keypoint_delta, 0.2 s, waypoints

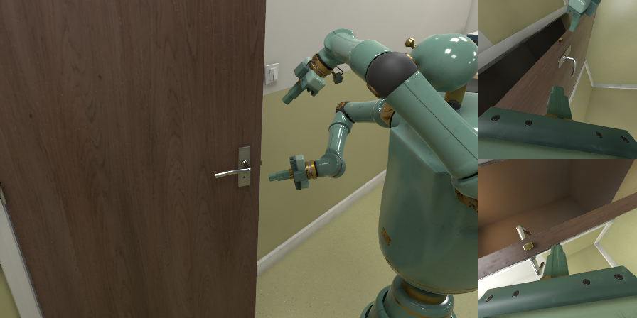R 121 622 1115, -96 27 8, 25 96 -14, 0. L 146 315 1044, -60 77 23, 4 31 -95, 0. Camera 1574, 0 44 90, 100 0 0

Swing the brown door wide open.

R490519561499503476500503477 L501500501499501495499499503
